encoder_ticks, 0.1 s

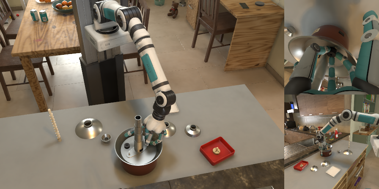R joints 4 67 61 -24 54 23, 742 -128 110, -1 -33 -94, 98 -20 6, 22, tips 0 -19 146, 106 -34 135, 12 14 145, -11 16 146, -104 -34 137. Torso joints 839. Base. Camera 1384 -542 1096, -64 38 -67, 51 86 0
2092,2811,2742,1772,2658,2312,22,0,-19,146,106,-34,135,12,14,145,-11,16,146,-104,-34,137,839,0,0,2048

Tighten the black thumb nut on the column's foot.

2069,2887,2613,1733,2796,2444,7,0,-9,141,100,-32,139,6,10,142,-8,9,143,-99,-33,140,839,0,0,2048
